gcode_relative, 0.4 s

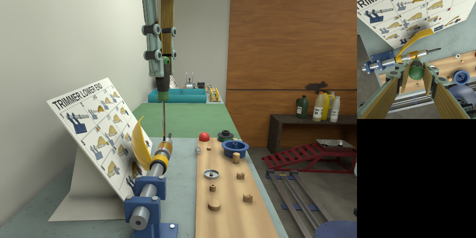R 917 387 321, -1 0 -100, -39 -92 0, 31. Base. Camera 833 904 347, 9 -96 -28, -100 -9 -1

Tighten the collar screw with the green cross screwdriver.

G91 G1 X-0.6 Y-0.1 Z0.0 A-0.2 B-0.3 C-11.9 S22.0
